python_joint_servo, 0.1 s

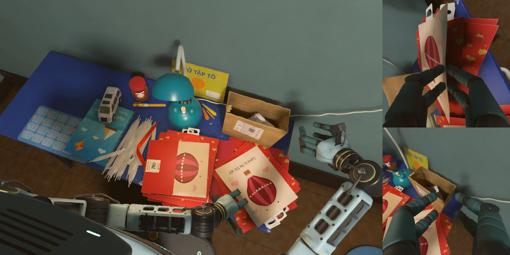R joints 12 17 23 99 -124 83 -140, 559 -328 273, 65 49 -58, 60 -80 0, 30, tips 19 -23 131, 19 23 131, -19 23 131, -19 -23 131. L joints 10 -6 -74 77 -24 -52 49, 344 -197 66, 57 -41 -71, -57 42 -70, 0, tips 19 6 132, 19 -10 132, -19 -7 133, -19 7 132. Torso joints 710. Camera 141 -125 987, 40 17 -90, 34 -94 -3
right.servo_j([0.214, 0.291, 0.406, 1.724, -2.166, 1.446, -2.450])
right.gripper.move(0.030)
right.move_thumb(0.019, -0.023, 0.131)
right.move_index(0.019, 0.023, 0.131)
right.move_middle(-0.019, 0.023, 0.131)
right.move_ring(-0.019, -0.023, 0.131)
left.servo_j([0.178, -0.097, -1.290, 1.352, -0.425, -0.911, 0.862])
left.gripper.move(0.000)
left.move_thumb(0.019, 0.006, 0.132)
left.move_index(0.019, -0.010, 0.132)
left.move_middle(-0.019, -0.007, 0.133)
left.move_ring(-0.019, 0.007, 0.132)
torso.move(0.710)

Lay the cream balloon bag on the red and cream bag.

right.gripper.move(0.029)
left.servo_j([0.173, -0.085, -1.280, 1.447, -0.396, -0.982, 0.809])
left.move_thumb(0.019, -0.029, 0.106)
left.move_index(0.019, 0.038, 0.090)
left.move_middle(-0.019, 0.038, 0.090)
left.move_ring(-0.019, -0.038, 0.090)
